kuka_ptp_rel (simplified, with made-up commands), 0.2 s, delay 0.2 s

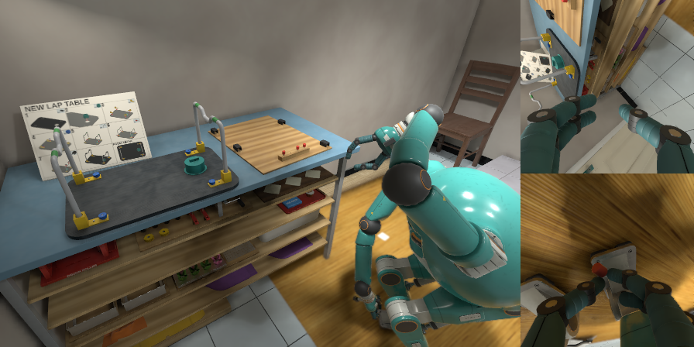R joints 65 10 -105 44 -102 49 -13, 138 -77 113, -49 -9 -87, -21 -95 22, 8, tips 0 -11 145, 12 8 147, -12 20 130. L joints 169 45 -61 116 -87 115 -96, 415 -3 1021, 76 -1 -65, -61 34 -71, 27, tips 0 23 145, 12 -21 147, -12 -21 147. Torso joints 183. Base. Camera 602 801 1466, 12 -83 -54, -99 -14 -1

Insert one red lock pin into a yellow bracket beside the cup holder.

R: PTP_REL {A1 0.98, A2 1.89, A3 -0.41, A4 2.87, A5 -2.42, A6 -1.97, A7 3.62}
R: GRIP(8.3)
